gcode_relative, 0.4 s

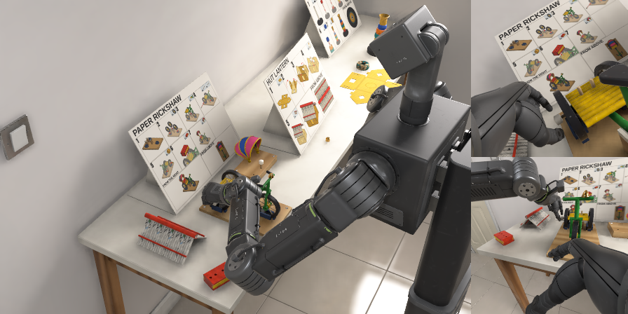R 279 14 840, -7 70 -71, 99 11 1, 81, tips 13 -8 104, 20 86 105, 5 87 105, -8 34 56, -18 33 50. L 557 88 846, 28 -21 -94, -96 -11 -26, 20, tips 13 -17 105, 13 -62 106, 5 -37 57, -8 -35 52, -18 -34 47. Base. Camera -263 1076 1984, 48 -64 -60, -80 -60 0

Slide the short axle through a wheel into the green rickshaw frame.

T1 G91 G1 X0.0 Y0.0 Z0.0 A0.0 B0.0 C0.0 S80.1
T2 G91 G1 X-3.3 Y4.0 Z12.1 A0.0 B0.0 C0.0 S20.5
T2 M100 (thumb) -0.1 -1.0 0.2
T2 M100 (middle) 0.0 1.2 4.3
T2 M100 (ring) 0.0 0.1 2.1
T2 M100 (little) -0.2 -0.2 1.0
